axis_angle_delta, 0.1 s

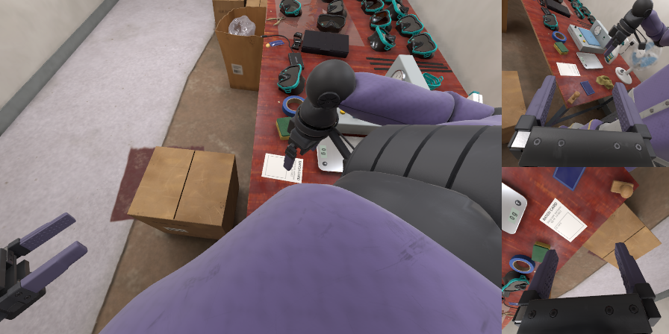R 178 -274 1047, 0 0 -100, 0 100 0, 68. L 258 110 1144, 16 -98 -14, -89 -20 40, 68. Camera 73 -43 1409, 37 -31 -88, -64 -77 0

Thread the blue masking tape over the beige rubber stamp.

right position: 0.0 0.0 0.0; gripper: 3.7
left position: 0.0 0.0 0.0
